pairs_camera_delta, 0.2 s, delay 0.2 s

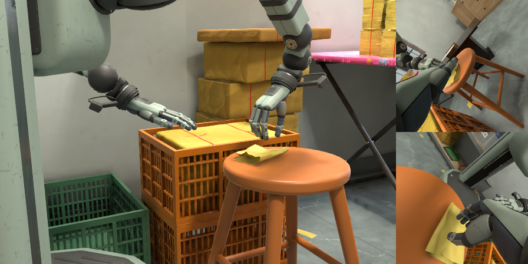R 175 4 1055, 1 98 22, -80 14 -58, 30, tips 13 18 105, 18 60 106, 3 60 105, -11 60 102. L -90 23 1033, 26 95 20, -94 20 27, 25, tips 47 -87 62, 22 -121 81, 4 -129 86, -15 -122 81. Camera 748, -2 -98 -22

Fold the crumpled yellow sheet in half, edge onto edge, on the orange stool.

R: position x=+4 y=+6 z=+11 rotation rx=+0.6 ry=+0.1 rz=-0.8 grip=-21 thumb thumb_x=+0 thumb_y=+11 thumb_z=+0 index index_x=+0 index_y=-12 index_z=+0 middle middle_x=+0 middle_y=-11 middle_z=+0 ring ring_x=+0 ring_y=-11 ring_z=+0 | L: position x=+0 y=+0 z=+0 thumb thumb_x=+0 thumb_y=+0 thumb_z=+0 index index_x=+0 index_y=+0 index_z=+0 middle middle_x=+0 middle_y=+0 middle_z=+0 ring ring_x=+0 ring_y=-1 ring_z=-1
